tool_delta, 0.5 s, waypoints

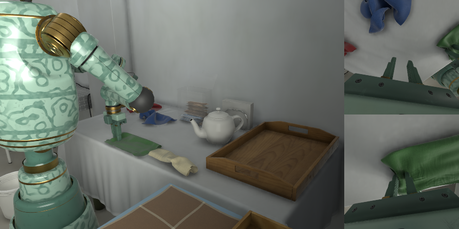R -273 481 1168, 2 100 -2, 72 -3 -69, 19. L -279 380 1371, 1 100 0, -23 1 -97, 31. Base. Camera 495, -1 31 95, 100 5 0

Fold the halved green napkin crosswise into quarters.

R500506503498500500488 L500500500 B500500500
